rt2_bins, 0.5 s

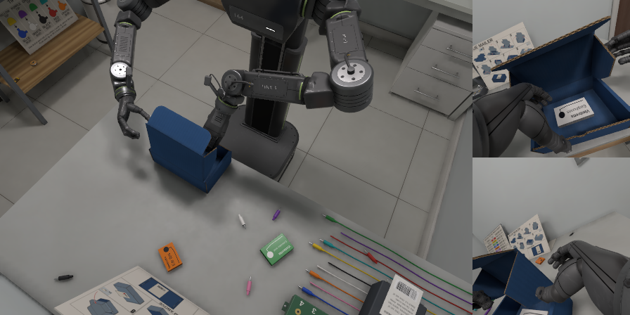R 569 -139 942, 6 96 -26, 100 -6 0, 44, tips 13 11 104, 17 68 106, 3 67 105, -10 67 102, -23 70 92. L 486 38 935, -2 -30 -95, -98 -16 7, 73, tips 13 4 104, 17 -82 105, 3 -82 105, -11 -82 102, -23 -82 89. Base. Camera 921 375 1740, -44 -23 -86, -51 86 3

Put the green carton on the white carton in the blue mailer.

0 128 128 128 128 128 128 116 128 128 128 128 128 128 128 128 128 128 128 128 128 128 128 112 207 119 133 143 191 19 128 129 128 128 127 128 128 127 128 128 128 128 128 127 128 128 128 128
